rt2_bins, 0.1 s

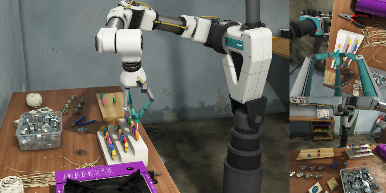R 497 37 174, -16 -31 -94, 92 -40 -2, 4, tips 0 -14 199, 4 3 199, -4 3 199. Base. Camera 894 1190 647, -33 -89 -31, -94 35 0

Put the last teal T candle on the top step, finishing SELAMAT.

0 128 131 121 128 128 140 252 128 128 128 128 128 128 128 128 128 128 128 128
